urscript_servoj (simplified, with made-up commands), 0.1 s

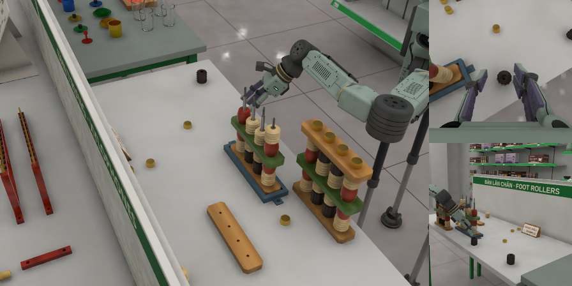R joints -23 98 87 129 -60 -73 107, 620 -350 89, 49 -41 -77, -64 -77 0, 53. Torso joints 619. Base. Camera 1487 627 1021, -46 -61 -64, -80 60 0
servoj([-0.4021, 1.7078, 1.5138, 2.2590, -1.0489, -1.2762, 1.8671])
rq_move(143)
set_torso([0.619])
set_base([0.000, 0.000, 0.0000])

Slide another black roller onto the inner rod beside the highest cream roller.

servoj([-0.3888, 1.6992, 1.5232, 2.2532, -1.0404, -1.2644, 1.8748])
